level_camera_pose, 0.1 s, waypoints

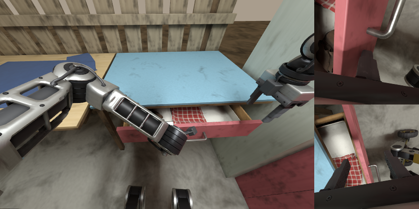R 348 278 245, 0 100 0, 5 0 -100, 70. L 34 446 234, -3 87 50, 4 50 -86, 0. Base. Head 3 46. Camera 502, 0 72 70, 100 0 0
R587569311500600500505500400070 L508612309497587550504550414000 B500500500 E500500

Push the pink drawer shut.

R587570311 L508611322496577564504564423000
